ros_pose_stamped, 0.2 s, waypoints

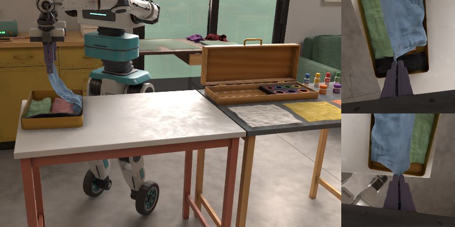R 419 -54 215, -1 0 -100, 65 -76 -1, 2. L 597 98 216, 0 0 -100, -65 76 0, 2. Base. Camera 1747 1252 618, -83 -43 -35, -47 88 3
right_pose: {position: {x: 0.4187, y: -0.0536, z: 0.2154}, orientation: {x: -0.939, y: -0.344, z: 0.002, w: 0.003}}
right_gripper: {position: 0.0017}
left_pose: {position: {x: 0.5970, y: 0.0983, z: 0.2162}, orientation: {x: -0.344, y: 0.939, z: 0.000, w: 0.000}}
left_gripper: {position: 0.0019}
base: {forward: 0.0000, left: 0.0000, turn_left: 0.000}

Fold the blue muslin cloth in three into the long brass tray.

right_pose: {position: {x: 0.4228, y: -0.0578, z: 0.2044}, orientation: {x: -0.939, y: -0.345, z: 0.002, w: 0.003}}
right_gripper: {position: 0.0000}
left_pose: {position: {x: 0.6010, y: 0.0941, z: 0.2042}, orientation: {x: -0.344, y: 0.939, z: -0.001, w: 0.002}}
left_gripper: {position: 0.0028}
